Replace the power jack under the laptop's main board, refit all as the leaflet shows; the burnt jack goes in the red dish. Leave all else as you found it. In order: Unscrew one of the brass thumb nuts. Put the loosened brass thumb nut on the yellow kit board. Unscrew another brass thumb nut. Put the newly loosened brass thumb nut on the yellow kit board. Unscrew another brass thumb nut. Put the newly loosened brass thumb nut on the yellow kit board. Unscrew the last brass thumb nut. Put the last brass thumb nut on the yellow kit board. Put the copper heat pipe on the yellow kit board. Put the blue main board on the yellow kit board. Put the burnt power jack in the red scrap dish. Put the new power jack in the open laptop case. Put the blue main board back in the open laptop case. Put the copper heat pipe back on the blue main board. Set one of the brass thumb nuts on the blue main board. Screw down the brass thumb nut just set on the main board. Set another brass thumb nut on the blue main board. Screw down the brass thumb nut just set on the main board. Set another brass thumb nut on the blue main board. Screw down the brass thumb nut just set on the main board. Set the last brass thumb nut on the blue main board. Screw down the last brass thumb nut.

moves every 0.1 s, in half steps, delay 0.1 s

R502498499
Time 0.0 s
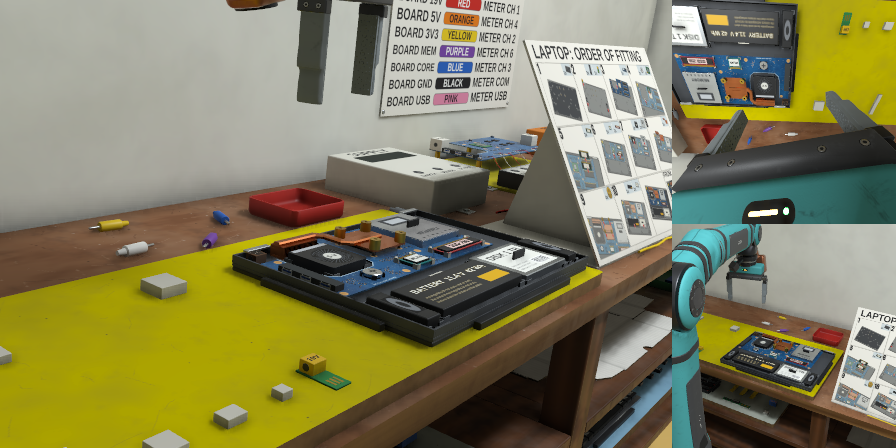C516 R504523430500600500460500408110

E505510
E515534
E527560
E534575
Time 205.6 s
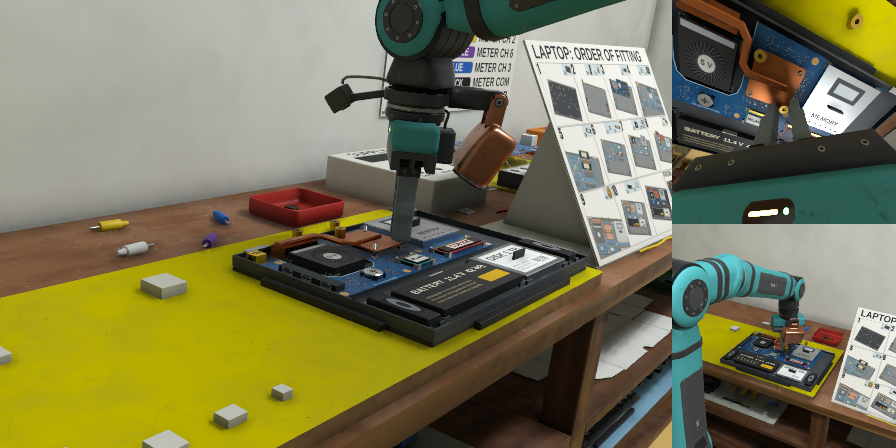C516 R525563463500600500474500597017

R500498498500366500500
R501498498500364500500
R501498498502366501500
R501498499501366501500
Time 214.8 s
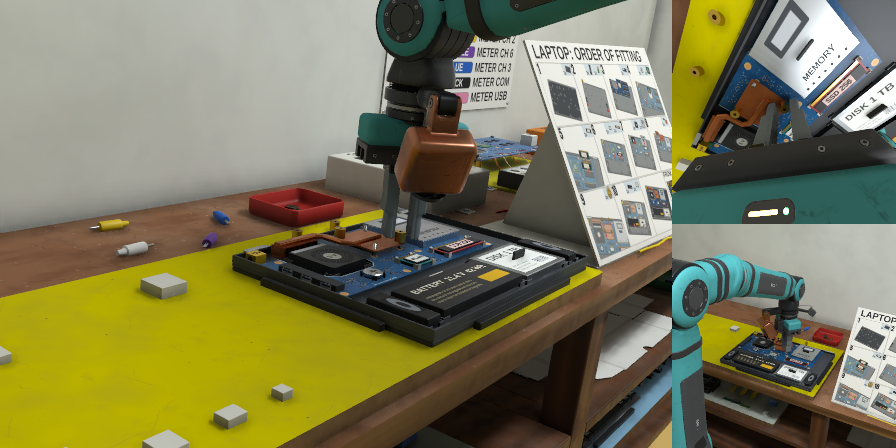C516 R525563463500600500593500538017

R503498499500456500500
hold
R501498498500498500482
hold
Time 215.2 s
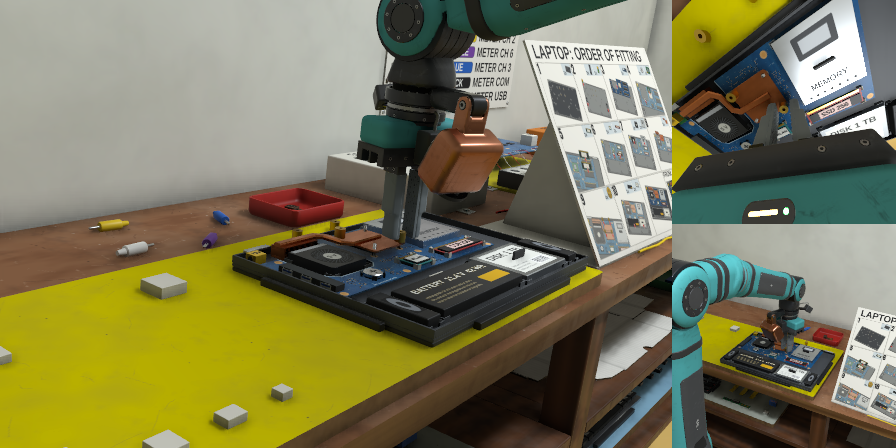C516 R525563463500600500584500555014

hold
R501498498
R501498498500504500500
R501498498500530500500
R501498498500568500500
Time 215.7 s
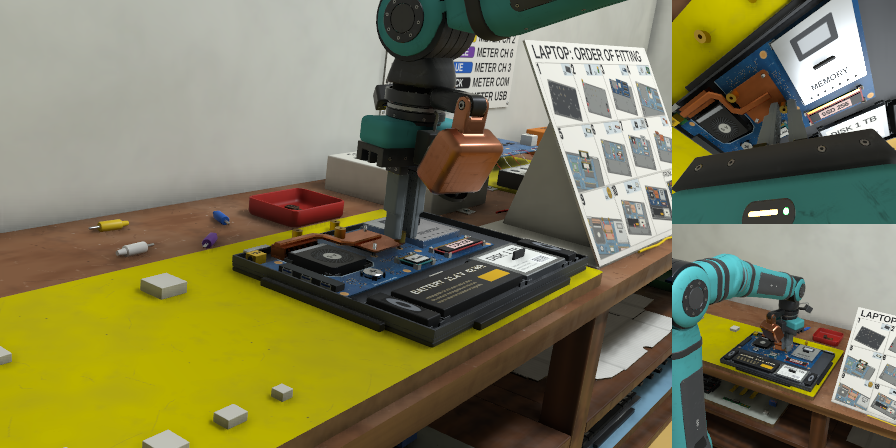C516 R525563463500600500589500546011

R501498498500602500500
R501498498500622500500
R500498498500632500500
R500498498500634500500
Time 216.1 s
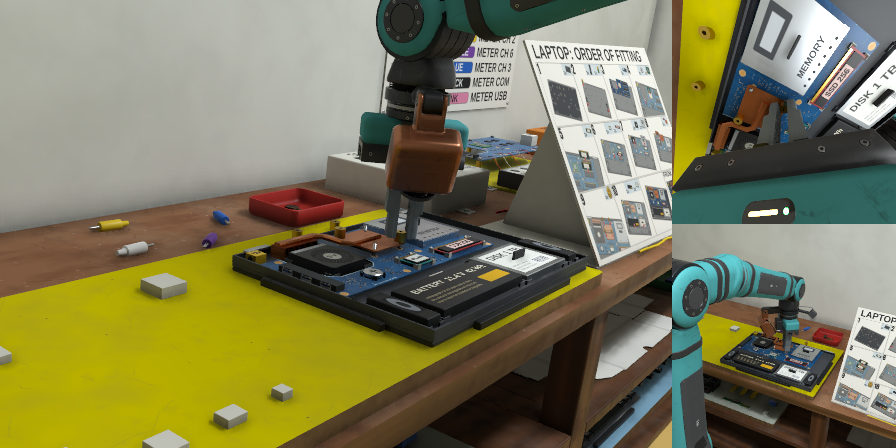C516 R525563463500600500599500484011

R502498498500636500500
R501498497501636502500
R501498497501636502500
R501498499501636501500
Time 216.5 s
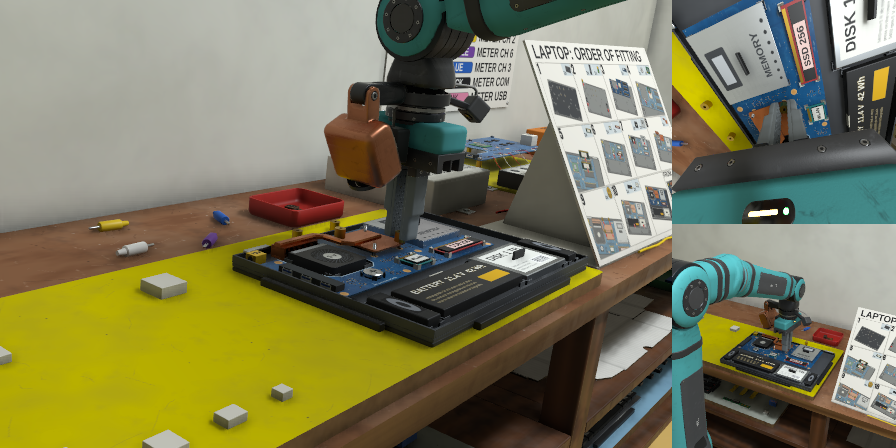C516 R525563463500600500554500416011

R501498498500636500500
R501498498500636500500
R500498498500634500500
R500498498500634502500
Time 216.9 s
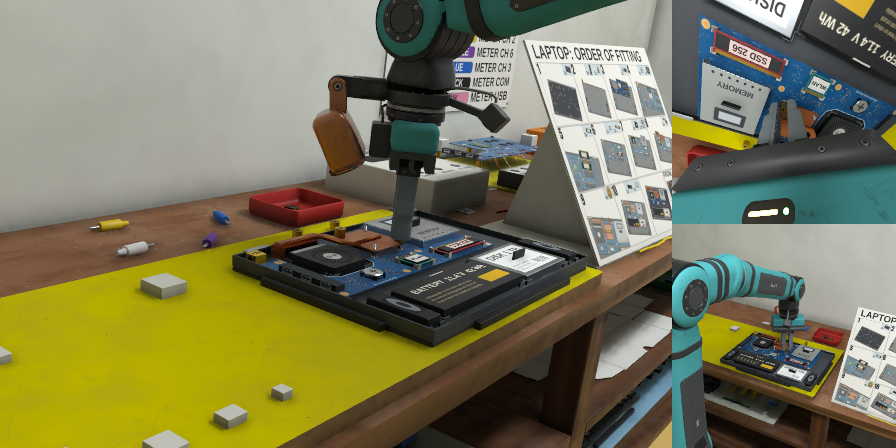C516 R525563463500600500474500403011

R499498498501636502500
R502498499500636500500
R502496499500636500500
R501496498500636500500
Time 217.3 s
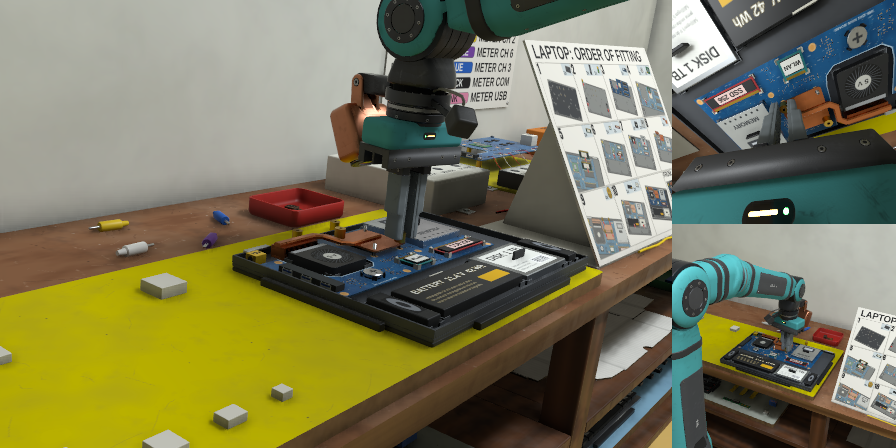C516 R525563463500600500407500464011

R501496498500636500500
R501496498500636500500
R500496498500634500500
R500496498500634500500
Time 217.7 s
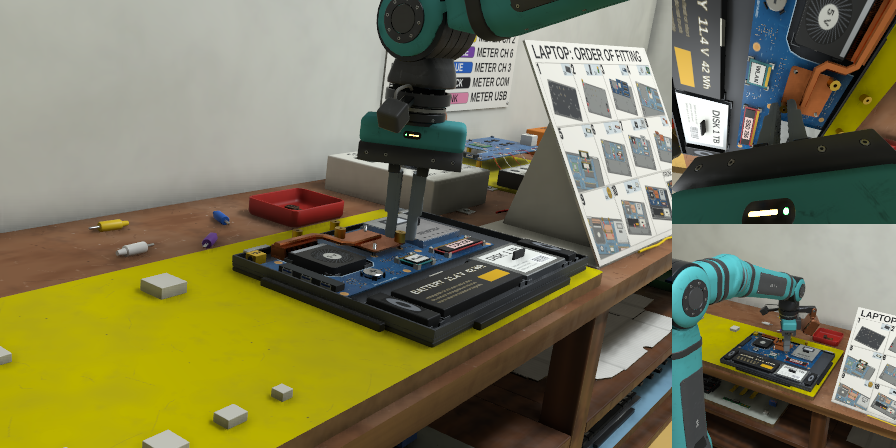C516 R525563463500600500406500535011

R502496499500636500500
R502496499500636500500
R501496499500636500500
R501496498500634500500
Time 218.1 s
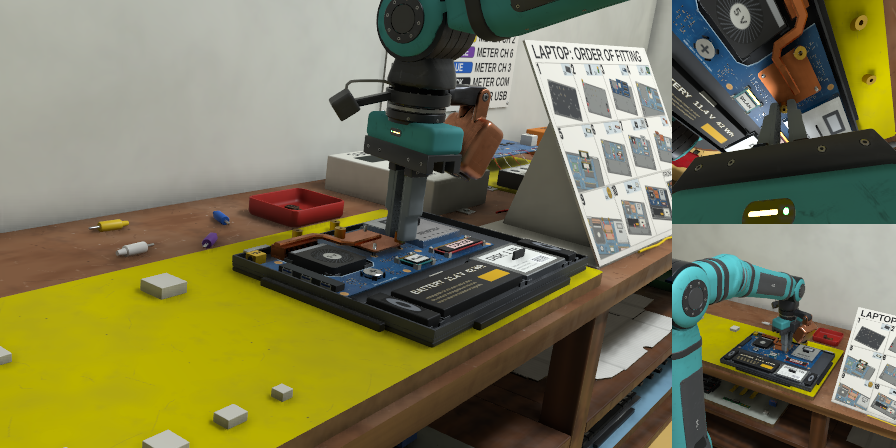C516 R525563463500600500463500593011

R501496498500628500500
R500496498500618500500
R500496498500582500500
R502496498498544500500
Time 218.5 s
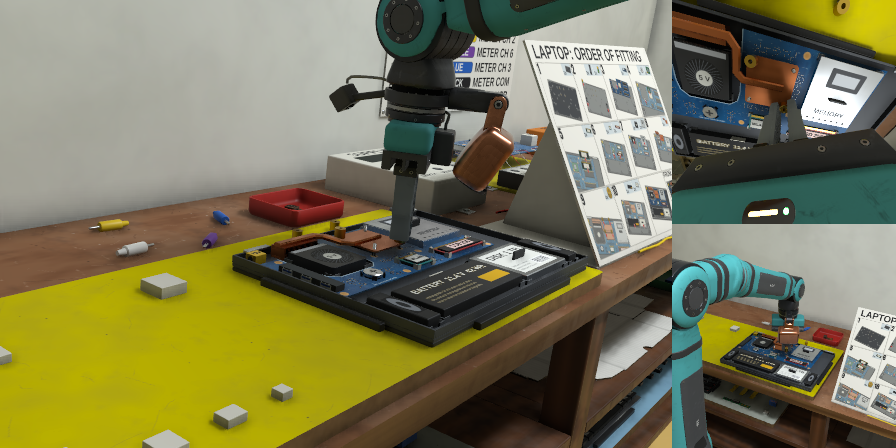C516 R525563463500600501536499593011

hold
hold
hold
R502496499500500500510
